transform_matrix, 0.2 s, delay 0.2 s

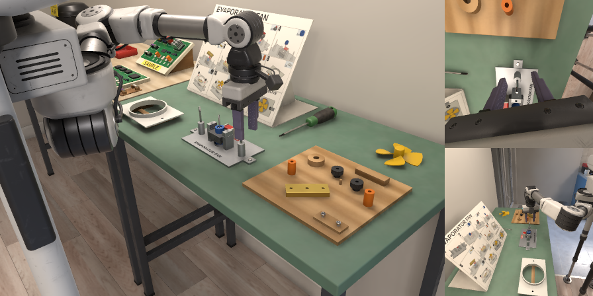R 591 7 76, 0 1 -100, -94 -34 0, 47. Base. Camera 96 -648 483, 48 73 -48, 82 -57 -6
matrix: 0.344 -0.939 -0.001 0.591 -0.939 -0.344 0.006 0.007 -0.006 -0.001 -1.000 0.076; gripper: 0.047
base: 0.000 0.000 0.000

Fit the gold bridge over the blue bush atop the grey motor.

matrix: 0.588 -0.809 0.006 0.595 -0.809 -0.588 0.001 -0.089 0.003 -0.005 -1.000 0.068
